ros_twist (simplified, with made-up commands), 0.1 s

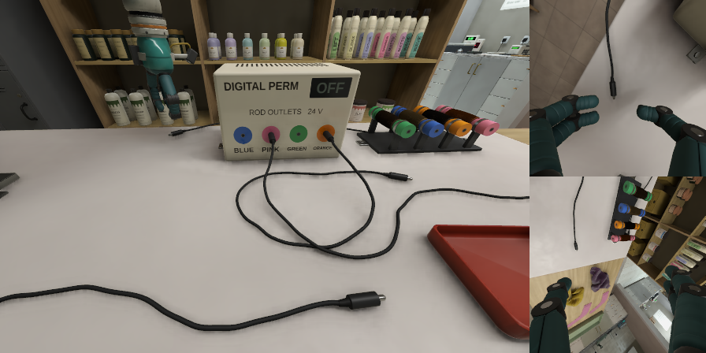R 452 -339 280, 70 -15 -70, 67 49 56, 126, tips 0 -75 146, 12 74 147, -12 74 147. L 590 317 56, 0 6 -100, -68 -73 -4, 46, tips 0 32 130, 12 -31 130, -12 -31 131. Base. Head 11 35. Camera 194 16 195, 80 15 -58, 19 -98 0

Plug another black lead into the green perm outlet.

right_twist: {linear: {x: 0.000, y: 0.000, z: 0.000}, angular: {x: 0.00, y: 0.00, z: 0.00}}
right_gripper: {position: 0.126}
right_thumb: {thumb_x: 0.000, thumb_y: 0.000, thumb_z: 0.000}
right_index: {index_x: 0.000, index_y: 0.000, index_z: 0.000}
right_middle: {middle_x: 0.000, middle_y: 0.000, middle_z: 0.000}
left_twist: {linear: {x: 0.023, y: 0.007, z: -0.052}, angular: {x: 0.05, y: 0.16, z: 0.27}}
left_gripper: {position: 0.046}
left_thumb: {thumb_x: 0.000, thumb_y: 0.000, thumb_z: 0.000}
left_index: {index_x: 0.000, index_y: 0.000, index_z: 0.000}
left_middle: {middle_x: 0.000, middle_y: 0.000, middle_z: 0.000}
cmd_vel: {linear: {x: 0.000, y: 0.000}, angular: {z: 0.00}}
head: {pan: 0.00, tilt: 0.00}
